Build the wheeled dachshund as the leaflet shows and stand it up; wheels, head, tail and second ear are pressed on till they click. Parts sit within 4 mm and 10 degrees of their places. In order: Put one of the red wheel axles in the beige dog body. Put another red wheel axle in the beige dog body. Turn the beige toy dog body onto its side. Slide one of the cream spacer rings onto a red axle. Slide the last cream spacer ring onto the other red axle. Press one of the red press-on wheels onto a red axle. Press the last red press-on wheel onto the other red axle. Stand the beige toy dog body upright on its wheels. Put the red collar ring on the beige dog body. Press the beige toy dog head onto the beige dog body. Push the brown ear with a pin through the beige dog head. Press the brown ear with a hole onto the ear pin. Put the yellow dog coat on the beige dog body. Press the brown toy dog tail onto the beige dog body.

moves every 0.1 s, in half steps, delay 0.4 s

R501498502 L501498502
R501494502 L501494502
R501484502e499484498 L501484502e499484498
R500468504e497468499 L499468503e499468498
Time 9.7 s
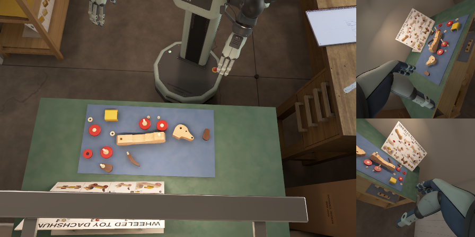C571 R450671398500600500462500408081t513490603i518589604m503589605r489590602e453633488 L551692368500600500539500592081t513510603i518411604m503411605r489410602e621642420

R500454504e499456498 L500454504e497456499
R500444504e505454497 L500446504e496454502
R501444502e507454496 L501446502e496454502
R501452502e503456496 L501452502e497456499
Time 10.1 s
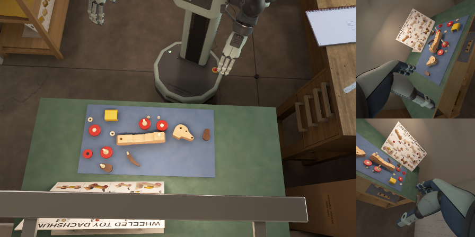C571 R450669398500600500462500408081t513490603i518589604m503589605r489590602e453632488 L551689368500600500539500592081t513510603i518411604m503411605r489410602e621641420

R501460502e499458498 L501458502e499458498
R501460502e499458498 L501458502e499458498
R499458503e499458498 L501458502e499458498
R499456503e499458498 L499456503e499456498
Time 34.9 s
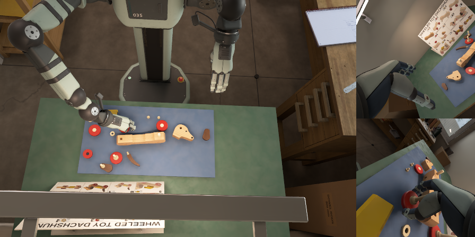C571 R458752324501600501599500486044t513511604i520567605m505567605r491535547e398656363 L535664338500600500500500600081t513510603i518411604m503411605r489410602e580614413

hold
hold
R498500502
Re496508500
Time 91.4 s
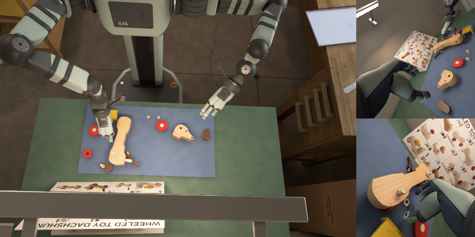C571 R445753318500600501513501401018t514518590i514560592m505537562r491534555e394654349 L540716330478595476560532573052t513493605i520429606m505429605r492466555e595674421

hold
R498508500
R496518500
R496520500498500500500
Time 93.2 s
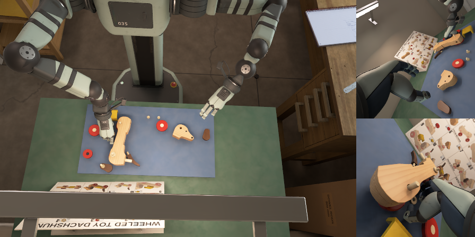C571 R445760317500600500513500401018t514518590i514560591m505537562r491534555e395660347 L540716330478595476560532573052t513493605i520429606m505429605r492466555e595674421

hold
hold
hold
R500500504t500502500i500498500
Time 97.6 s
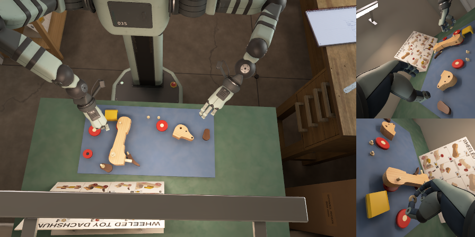C571 R441738324493600507560510421008t515524591i515552591m505537555r491535549e378643360 L539716331478595476560532573052t513493605i520429606m505429605r492466555e595675421

R498526504500494500500
hold
hold
hold
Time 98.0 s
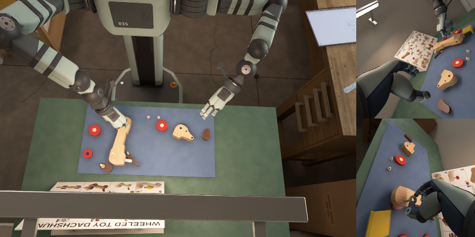C571 R455740325488599510578515439008t515524591i515552591m505537555r491535549e390642354 L540717330478595476560532573052t513493605i520429606m505429605r492466555e595674421

hold
R498500500502502500500
R498500498
R498504498502500500500
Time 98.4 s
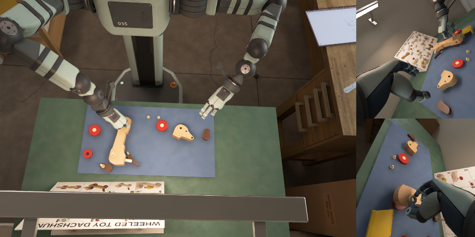C571 R455743325488599509579515440008t515524591i515552591m505537555r491535549e391644353 L540716330478595476560532573052t513493605i520429606m505429605r492466555e595674421

R498508500
R498512504
R498512504
R498498502
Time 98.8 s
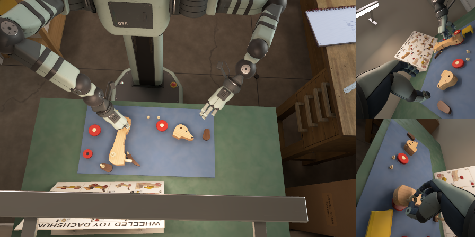C571 R455743325488599510578516440008t515524591i515552591m505537555r491535549e391644353 L540716330478595476560532573052t513493605i520429606m505429605r492466555e595674421

hold
hold
hold
hold
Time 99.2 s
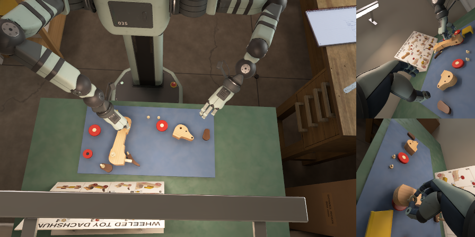C571 R455744325488599511578516440008t515524590i515552591m505537555r491535549e391645352 L540716331478595476560532573052t513493605i520429606m505429605r492466555e595674421

hold
R498498504
R498496504
R496494504
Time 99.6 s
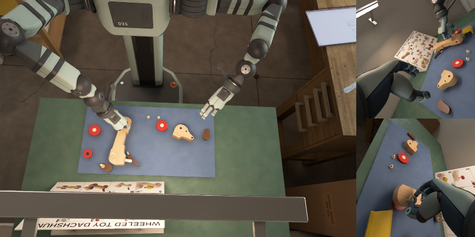C571 R455743325488599511578516440008t515524591i515552591m505537555r491535549e392645352 L540716330478595476560532573052t513493605i520429606m505429605r492466555e595674421

R496494506502500502500
R496498506504500502500
R498504504502500500500
R498510502
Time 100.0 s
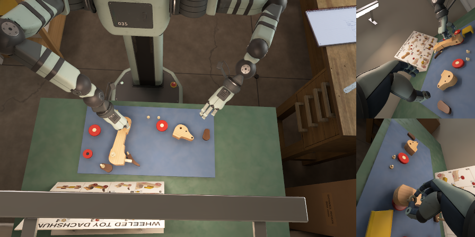C571 R455743325488599511578516440008t515524591i515552591m505537555r491535549e391644353 L540716330478595476560532573052t513493605i520429606m505429605r492466555e595674421

R498512502
R498512502
R498512504
R498512504
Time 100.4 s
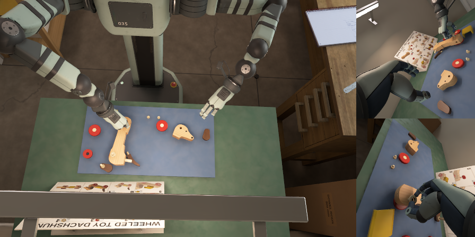C571 R455743326487598513578518441008t515524591i515552591m505537555r491535549e392644353 L540716330478595476560532573052t513493605i520429606m505429605r492466555e595674421

R498508502
hold
hold
Ri500497500r500501499 L496500502i500499500m500499500
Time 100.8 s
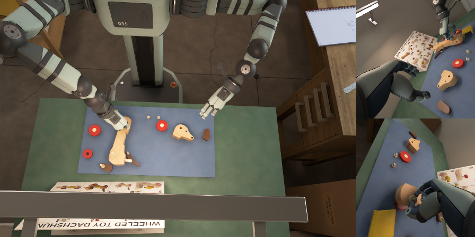C571 R455746326487598512578518440008t515524591i515552591m505537555r491535549e392646352 L540716330478595476560532573052t513493605i520429606m505429605r492466555e595674421

R498498502t500502499i500498500 L484508500500504498500t500504500i500496500m500495500
Rt500499500i500500499r500499500 L468518500502510494500t500505500i500495500
Ri500501499r500499501 L450530498504518490500m500496500
R498496502 L436540497506526488500
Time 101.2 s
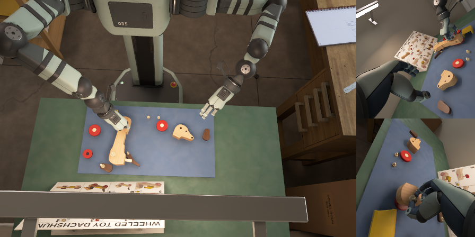C571 R455747326487598513578518440008t515524591i515552591m505537555r491535549e392646351 L540716330478595476560532573052t513493605i520429606m505429605r492466555e595674421

Rt500498500i500502500 L424546495508534486500
R498494502t500498500i500502500 L418552495510540482500
R498478502t499495500i499506500m500500503r500500502 L414554495510542480500
R494462502t499497500m500500505r500499504 L412554495510542482500
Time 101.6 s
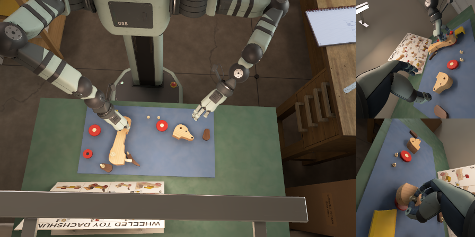C571 R455747326487598512578518440009t515524591i515553591m505537555r491534549e392646351 L532721330480596480568528567061t513497605i520424606m505424605r492466555e595673415

R480454504498502498500m500500505r500499505 L412552497508542482500
R464456506496504494500m500500504r500500504 L416552497508540482500
R444460508492504492500m500500503r500500503 L424554497508536484500e425508399
R430466511490506490500 L438554498506530488500e429514421
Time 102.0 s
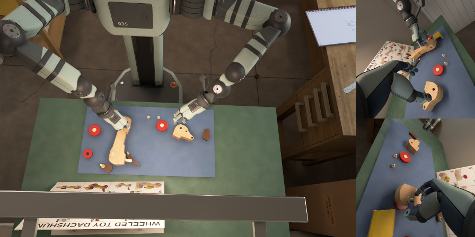C571 R455744325487598512578518441014t514520591i515557591m505537556r491534550e392645352 L516733329488599492588514546061t513498605i520424606m505424605r492466555e591667393

R424468511488508488500 L462550500504520492500e454518448
R426470513486508486500 L486538500500510496500
R428470513486508486500 L500522502500504500500
R428468513486510486500e409534587
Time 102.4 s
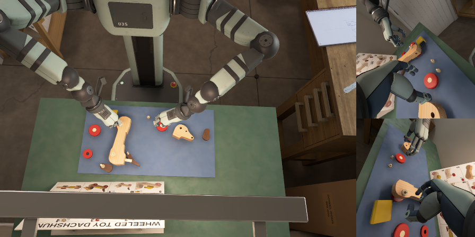C571 R446735326491599509578512438016t514519591i514559591m505537561r491534555e383640358 L500744328498600500598501521061t513498605i520424606m505424605r492466555e577665369

R426468511484510486500
R426470511484510484500
R426470511486508484500
R428470511486508486500
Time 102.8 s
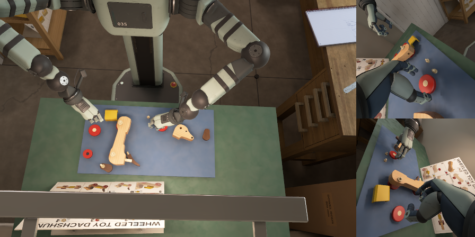C571 R431729327502600499574498433016t514519591i514559591m505537562r492534555e364641373 L497751328501600502599499513061t513498605i520424606m505424605r492466555e571668362

R430470509486508488500
R432470509486508488500
R436472509488506488500e497622572
R440474508490506490500e506592556
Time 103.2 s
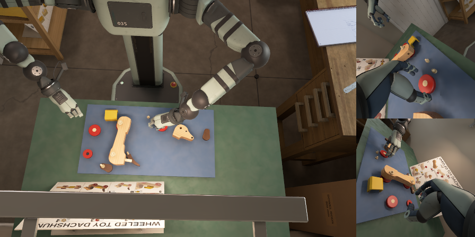C571 R416722329512598487568482429016t514519591i514559591m505537562r492534555e347653395 L496751328501600502599499513061t513498605i520424606m505424605r492466555e571668362

R450480508494506494500
R468484506496504496500
R484492504
hold
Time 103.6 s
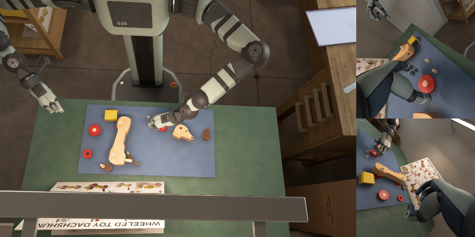C571 R402716330520595477562469428016t514519591i514559591m505537562r492534555e341678415 L497751328501600502599499513061t513498605i520424606m505424605r492466555e571668362

R502498502
hold
hold
hold
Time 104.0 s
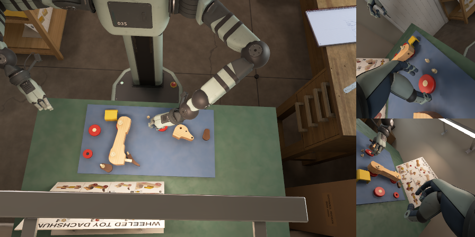C571 R395714330522594474560466428016t514519591i514559591m505537562r492534555e343687421 L497751328501600502599499514061t513498605i520424606m505424605r492466555e571669362

L500500502
R504498502 L500500500
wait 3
L502510504
L502520504498500500500
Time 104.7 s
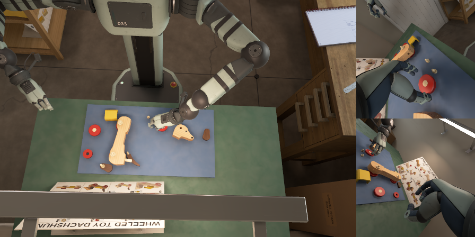C571 R396714330522594474560466427016t514519591i514559591m505537562r492534555e343687421 L496751327501600502599499514061t513498605i520424606m505424605r492466555e571669362

L502524504
L502520504
hold
L502504504
hold
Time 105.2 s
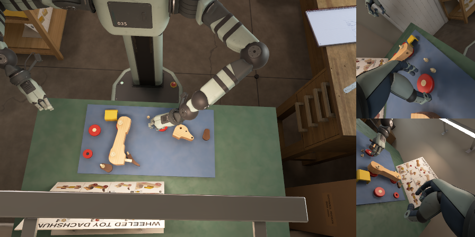C571 R396714330522594474560466427016t514519591i514559591m505537562r492534555e343686421 L497753328501600501599499514061t513498605i520424606m505424605r492466555e570670362

hold
hold
L502500500
L502504500
L500506502
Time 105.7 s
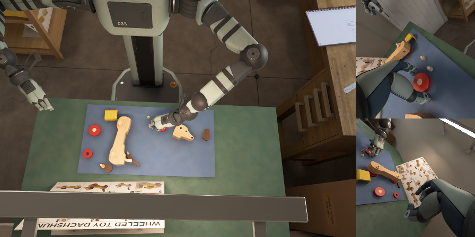C571 R396714330522594474560466427016t514519591i514559591m505537562r492534555e343686421 L497756328501600501599499514061t513498605i520424606m505424605r492466555e570671361

L500506502
L502506502
L502506502
L502506502m500499500
L502498502
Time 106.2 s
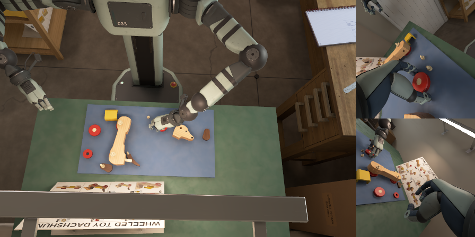C571 R396714330522594474560466427016t514519591i514559591m505537562r492534555e343686421 L497757328501600501599499513061t513498605i520424606m505424605r492466555e570671361

hold
hold
hold
hold
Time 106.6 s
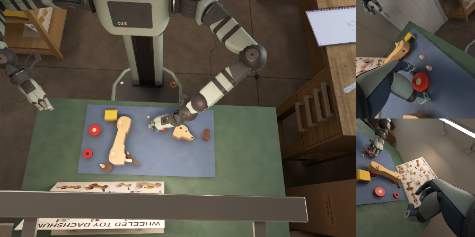C571 R396714330522594474560466427016t514519591i514559591m505537562r492534555e343686421 L496758328500600500599500513061t513498605i520424606m505424605r492466555e570672361

hold
L502500504498502500500
L502504504
L502506504
L502498502
hold
